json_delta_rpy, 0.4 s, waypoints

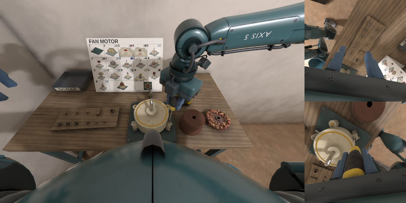R 346 -76 195, 0 0 -100, -72 -69 0, 29. L 311 389 296, 0 0 -100, 94 34 0, 44. Base. Head 0 50. Camera 106 0 491, 64 0 -77, 0 -100 0

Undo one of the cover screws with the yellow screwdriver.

{"right": {"position": {"x": 1.1, "y": -0.7, "z": -0.4}, "rotation": {"roll": 0.1, "pitch": 0.1, "yaw": -54.8}, "grip": 0.00}, "left": {"position": {"x": -0.1, "y": 0.0, "z": -0.1}}, "base": {"forward": 0.1, "left": -0.1, "turn_left": 0.0}}
